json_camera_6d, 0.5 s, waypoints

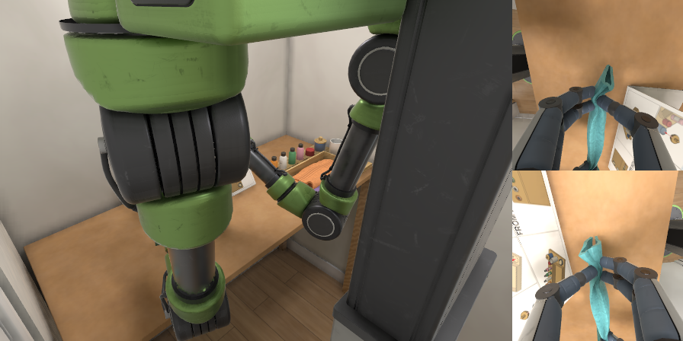R -131 62 975, 2 87 50, 68 36 -64, 2, tips 0 -9 141, 12 11 145, -12 10 145. L -260 125 870, 2 87 50, -69 -35 63, 0, tips 0 7 141, 12 -10 145, -12 -9 145. Base. Camera 677, -2 -87 -50
{"right": {"position": [-0.131, 0.062, 0.975], "rotation": [0.738, -0.349, 0.578, 0.675, 0.359, -0.644], "gripper": 0.002, "thumb": [0.000, -0.009, 0.141], "index": [0.012, 0.011, 0.145], "middle": [-0.012, 0.010, 0.145]}, "left": {"position": [-0.260, 0.125, 0.870], "rotation": [-0.722, 0.358, -0.592, -0.691, -0.348, 0.633], "gripper": 0.000, "thumb": [0.000, 0.007, 0.141], "index": [0.012, -0.010, 0.145], "middle": [-0.012, -0.009, 0.145]}, "base": [0.000, 0.000, 0.000]}

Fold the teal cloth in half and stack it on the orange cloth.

{"right": {"position": [-0.132, 0.063, 0.974], "rotation": [0.738, -0.348, 0.578, 0.675, 0.359, -0.644], "gripper": 0.000, "thumb": [0.000, 0.008, 0.133], "index": [0.012, -0.005, 0.138], "middle": [-0.012, -0.005, 0.138]}, "left": {"position": [-0.260, 0.126, 0.869], "rotation": [-0.722, 0.358, -0.592, -0.691, -0.348, 0.633], "gripper": 0.000, "thumb": [0.000, -0.009, 0.133], "index": [0.012, 0.007, 0.137], "middle": [-0.012, 0.007, 0.137]}, "base": [0.000, 0.000, 0.000]}
